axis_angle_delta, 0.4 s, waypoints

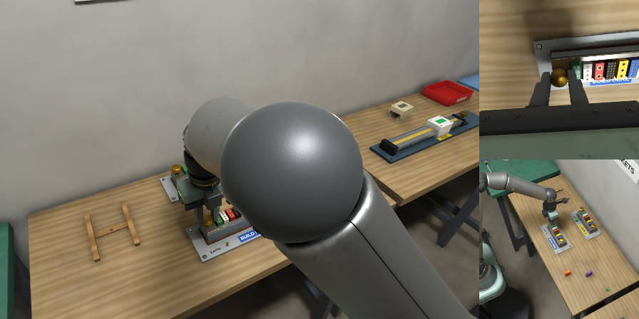R 515 125 74, 1 0 -100, -1 -100 0, 24. Camera 83 303 632, 66 -40 -64, -49 -87 3

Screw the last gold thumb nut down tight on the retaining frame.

position: -0.1 -0.2 0.0; rotation: -0.01 0.05 1.00 0.3; gripper: 3.4
